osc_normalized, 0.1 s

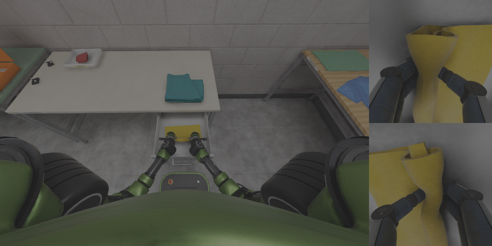R 440 -74 648, 29 0 -96, -96 0 -29, 4, tips 0 -12 144, 12 10 148, -12 9 149. L 441 96 648, 28 0 -96, 96 -1 28, 1, tips 0 11 145, 12 -7 148, -12 -7 148. Base. Head 0 62. Camera 96 0 1575, 47 0 -88, 0 -100 0

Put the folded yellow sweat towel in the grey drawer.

[-0.001, 0.000, -0.002, 0.000, 0.000, 0.000, 1.00, 0.000, 0.000, 0.000, 0.000, 0.000, 0.000, 0.000, 0.000, 0.000, 0.000, 0.000, 0.000, 0.001, 0.005, -0.001, 1.00, 0.000, 0.000, 0.000, 0.000, 0.000, 0.000, 0.000, 0.000, 0.000, 0.000, 0.000, 0.000, 0.000, 0.000]
